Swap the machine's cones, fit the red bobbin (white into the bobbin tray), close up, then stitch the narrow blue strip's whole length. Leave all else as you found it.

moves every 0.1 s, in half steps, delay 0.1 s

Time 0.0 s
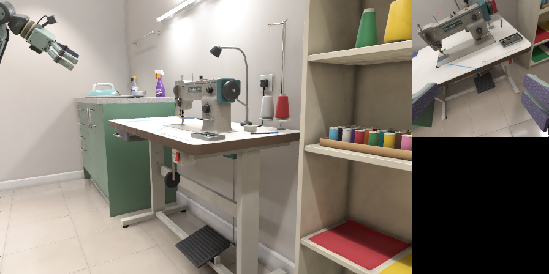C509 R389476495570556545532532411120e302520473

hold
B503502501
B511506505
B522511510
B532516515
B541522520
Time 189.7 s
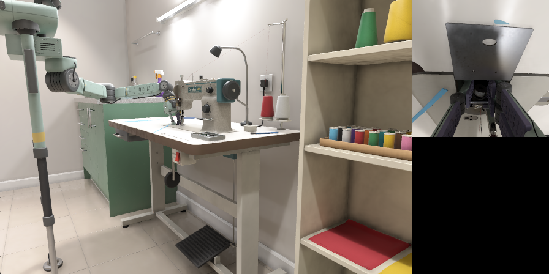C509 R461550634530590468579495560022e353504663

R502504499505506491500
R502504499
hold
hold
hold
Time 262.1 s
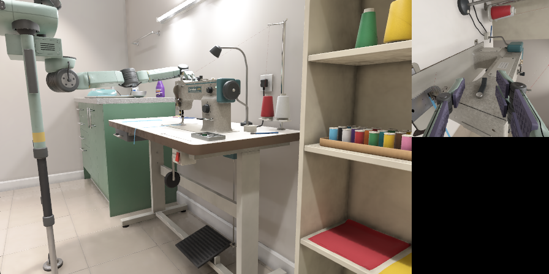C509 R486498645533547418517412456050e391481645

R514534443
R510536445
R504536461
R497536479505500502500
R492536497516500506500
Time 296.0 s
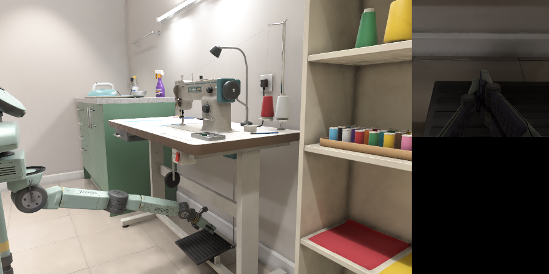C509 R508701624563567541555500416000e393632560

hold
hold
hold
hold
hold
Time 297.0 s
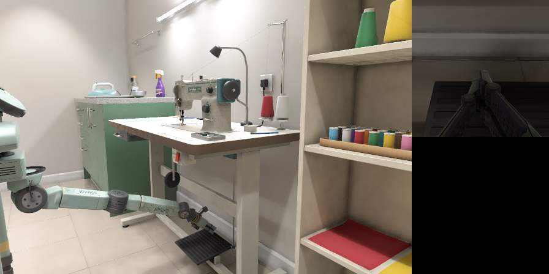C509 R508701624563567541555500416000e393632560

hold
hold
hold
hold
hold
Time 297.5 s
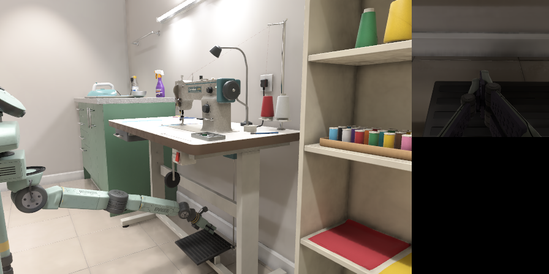C509 R508701624563567541555500416000e393632560

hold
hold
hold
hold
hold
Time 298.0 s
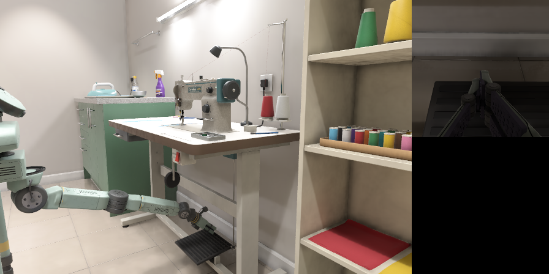C509 R508701624563567541555500416000e393632560

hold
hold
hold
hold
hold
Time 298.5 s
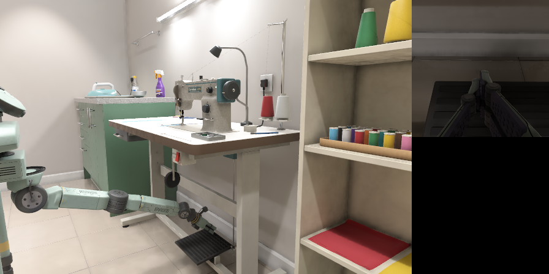C509 R508701624563567541555500416000e393632560

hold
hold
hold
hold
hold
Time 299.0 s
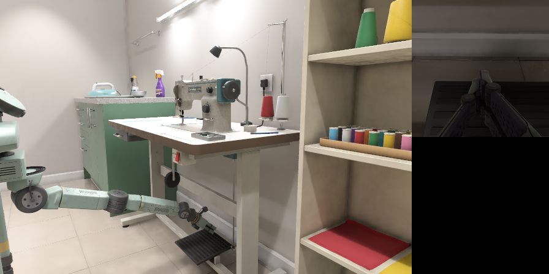C509 R508701624563567541555500416000e393632560

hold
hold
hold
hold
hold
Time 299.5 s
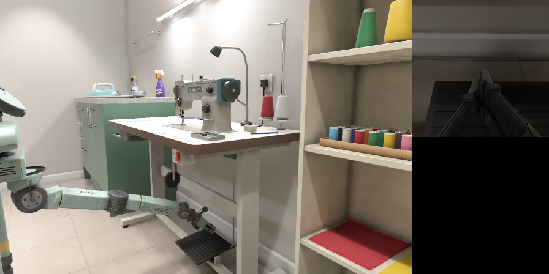C509 R508701624563567541555500416000e393632560

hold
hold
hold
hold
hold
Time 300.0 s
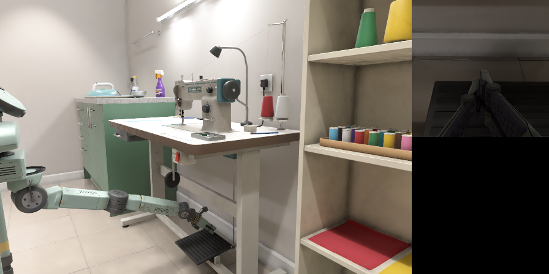C509 R508701624563567541555500416000e393632560

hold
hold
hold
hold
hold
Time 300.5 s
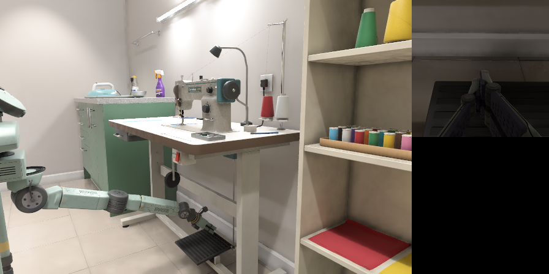C509 R508701624563567541555500416000e393632560

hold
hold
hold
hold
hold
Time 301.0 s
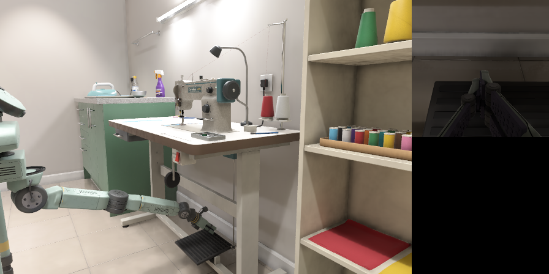C509 R508701624563567541555500416000e393632560

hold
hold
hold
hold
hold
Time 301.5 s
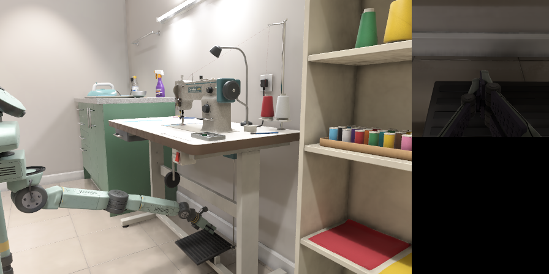C509 R508701624563567541555500416000e393632560

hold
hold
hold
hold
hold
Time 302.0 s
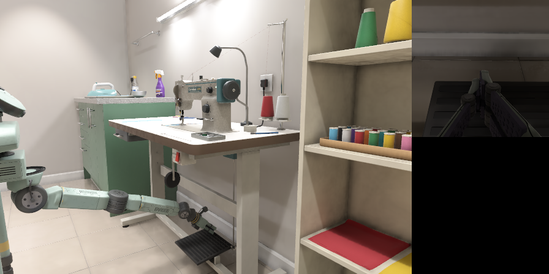C509 R508701624563567541555500416000e393632560

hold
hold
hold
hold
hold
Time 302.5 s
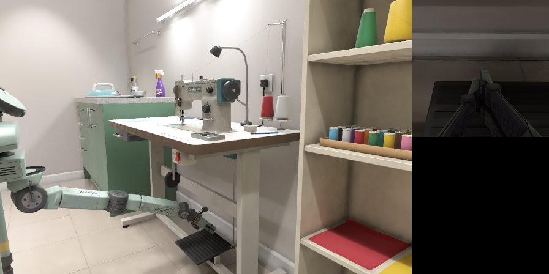C509 R508701624563567541555500416000e393632560

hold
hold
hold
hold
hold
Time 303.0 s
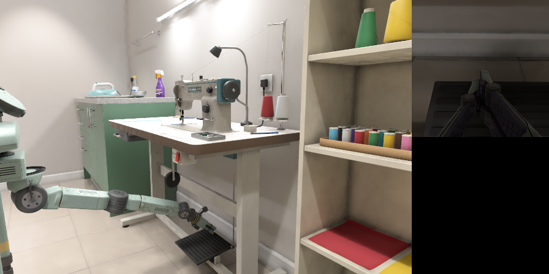C509 R508701624563567541555500416000e393632560

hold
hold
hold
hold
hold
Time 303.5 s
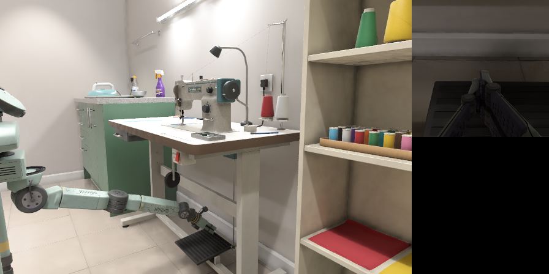C509 R508701624563567541555500416000e393632560

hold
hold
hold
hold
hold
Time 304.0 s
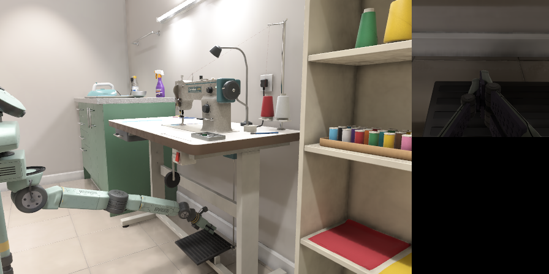C509 R508701624563567541555500416000e393632560

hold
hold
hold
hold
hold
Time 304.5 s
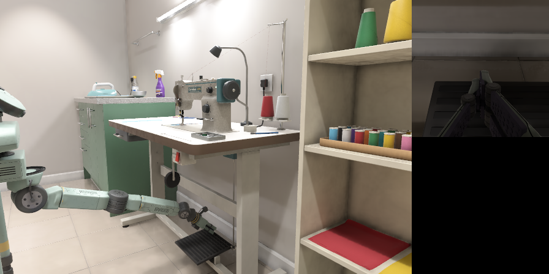C509 R508701624563567541555500416000e393632560

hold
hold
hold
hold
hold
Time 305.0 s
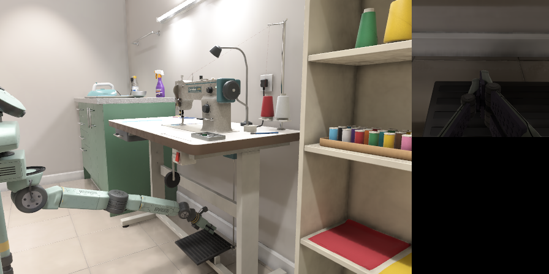C509 R508701624563567541555500416000e393632560

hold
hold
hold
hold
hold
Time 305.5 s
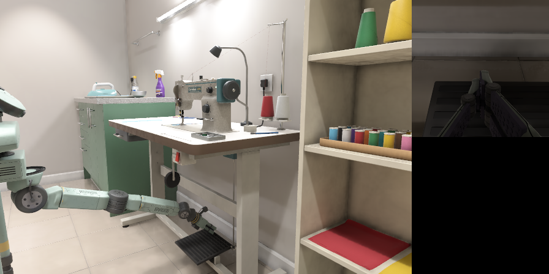C509 R508701624563567541555500416000e393632560

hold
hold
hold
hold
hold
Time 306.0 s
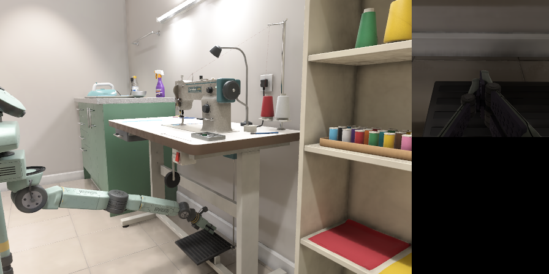C509 R508701624563567541555500416000e393632560

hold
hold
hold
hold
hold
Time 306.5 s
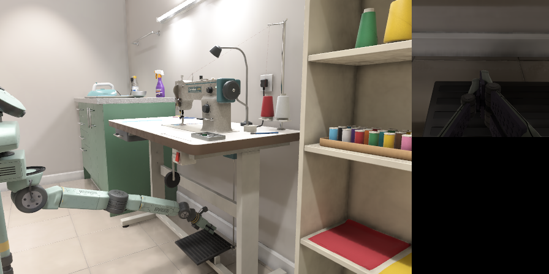C509 R508701624563567541555500416000e393632560

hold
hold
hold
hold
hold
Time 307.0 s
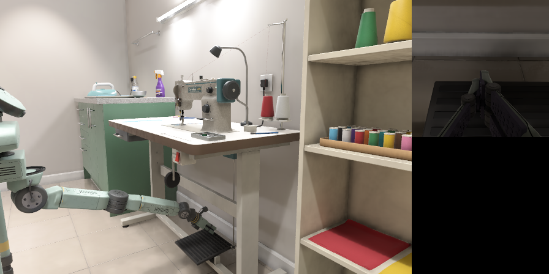C509 R508701624563567541555500416000e393632560

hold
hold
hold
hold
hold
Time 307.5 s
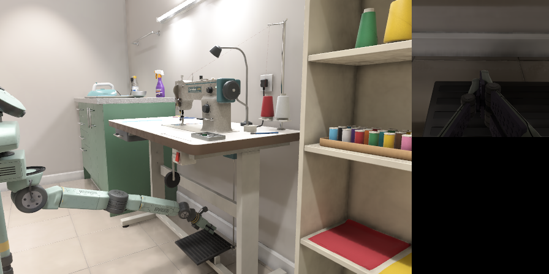C509 R508701624563567541555500416000e393632560

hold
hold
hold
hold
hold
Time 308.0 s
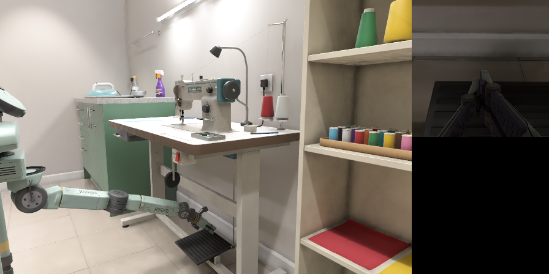C509 R508701624563567541555500416000e393632560

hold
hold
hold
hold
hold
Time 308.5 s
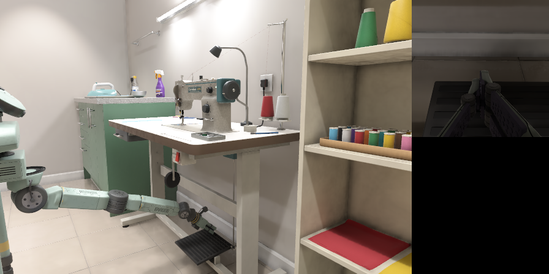C509 R508701624563567541555500416000e393632560

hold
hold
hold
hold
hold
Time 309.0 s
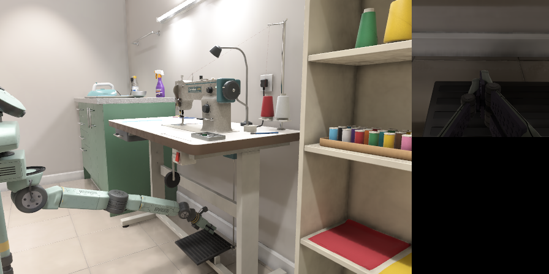C509 R508701624563567541555500416000e393632560

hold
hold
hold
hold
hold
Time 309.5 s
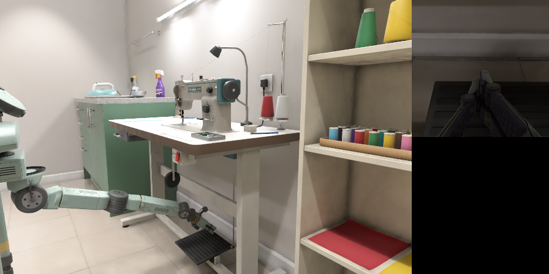C509 R508701624563567541555500416000e393632560

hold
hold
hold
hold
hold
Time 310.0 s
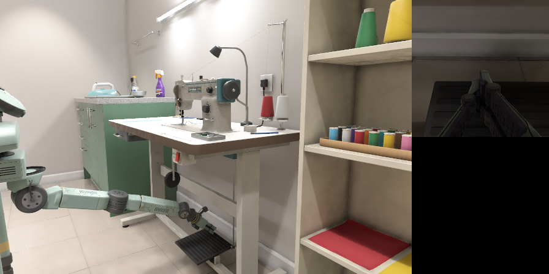C509 R508701624563567541555500416000e393632560

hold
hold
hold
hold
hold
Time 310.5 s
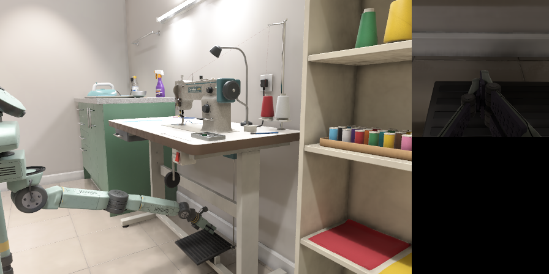C509 R508701624563567541555500416000e393632560

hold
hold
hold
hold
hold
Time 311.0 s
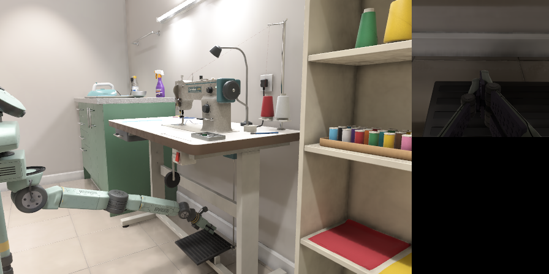C509 R508701624563567541555500416000e393632560

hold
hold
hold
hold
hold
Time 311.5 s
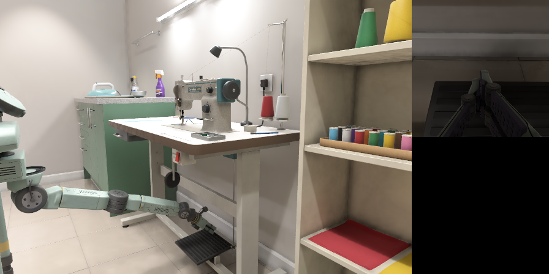C509 R508701624563567541555500416000e393632560

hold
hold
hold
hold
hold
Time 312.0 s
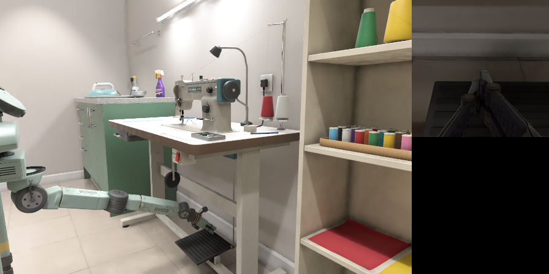C509 R508701624563567541555500416000e393632560

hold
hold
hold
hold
R490510493
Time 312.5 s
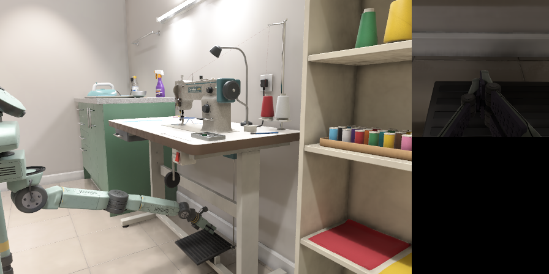C509 R508701624563567541555500416000e393632560

R483492490
R475484483
R466482478
R459464472
R445468465
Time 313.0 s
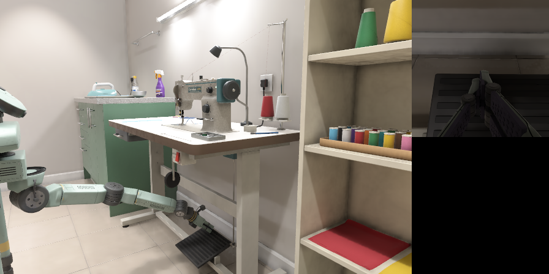C509 R503696621562567541555500416000e383625574

R437476458
R437474456e431472546
R451480463
R475492483
hold
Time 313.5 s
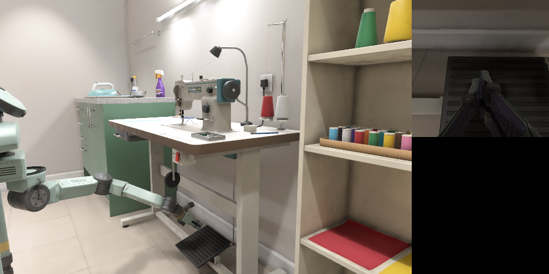C509 R488689611562567541555500417000e365618587

hold
hold
R467480475501510502500
R434460451501518502500
R423450445500520500500e415456536
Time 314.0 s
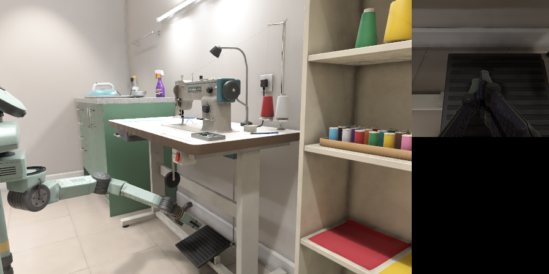C509 R485687608563567539552500415000e361616589

R423454440498522501500e416452529
R423454440499522503500e422446522
R423454440499522503500
R424452442499522503500
R425446444499524503500e423432504
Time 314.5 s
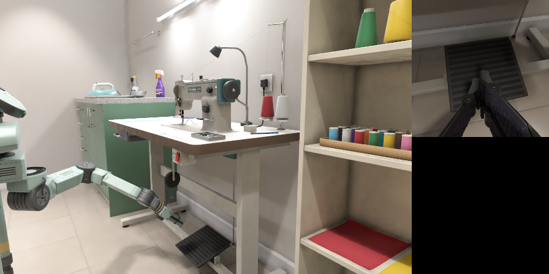C509 R464674592569568526535500406000e338604596

R428440447499524503500e430420496
R433436449498524501500e435412487
R436430450498524501500
R438426455499524503500e437406471
R438420455499526503500e431430469
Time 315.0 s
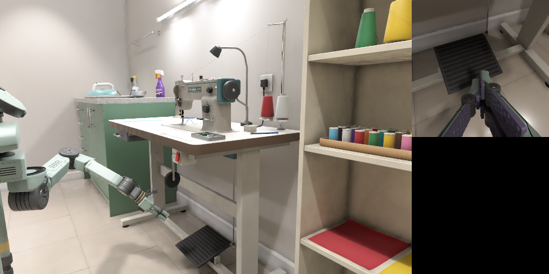C509 R445657578572568511514500401000e319583595

R443422455499526503500e421462474
R443422455499526503500e419498479
R441420456499526503500e419514481
R438418455499526503500e423514480
R441418456499526503500e432516480
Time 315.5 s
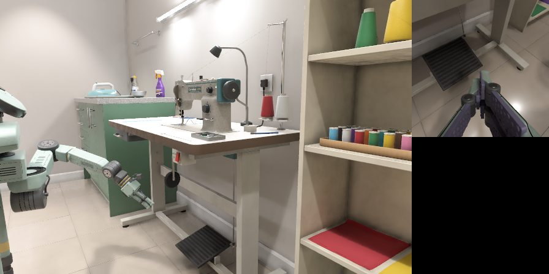C509 R429636567571570494492501400000e298575588

R441418456498526501500
R446426458498524501500
R466454473500516500500
hold
hold
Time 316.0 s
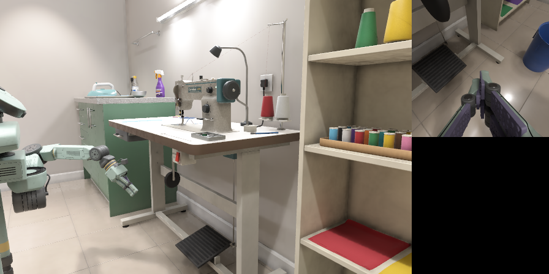C509 R415617556568571481472501404000e284579583

hold
hold
R500496500
R500490500e500490500
R500484500e500480500
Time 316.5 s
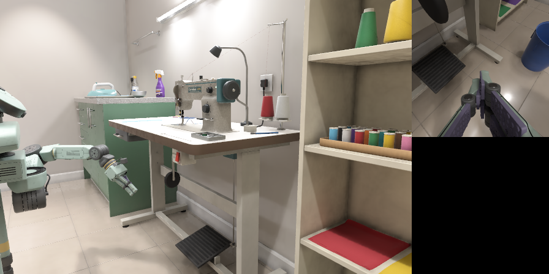C509 R415616556568571480471500404000e284580584

R500478500e500474500
R500472500e500472500
R500464500e500466500
R500460500e500462500
R500454500e500458500
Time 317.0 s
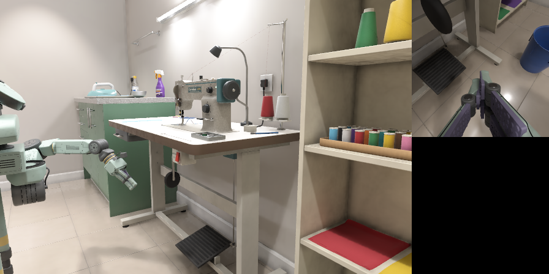C509 R415608556568571480471500404000e284573584

R500450500e502456499
R500456500e502458499
R500458500e500460500
R500462500e500462500
R500464500e500462500
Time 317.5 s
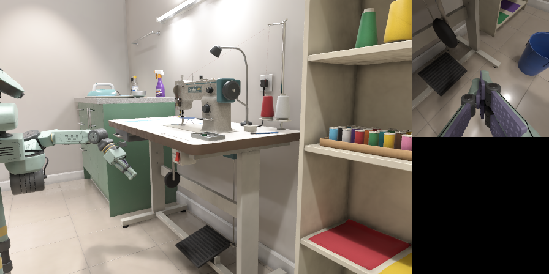C509 R415595556568571480471500404000e284561583

R500464500e500462500
R500464500e500462500
R500460500e500460500
R500460500e500460500
R500462500e500462500
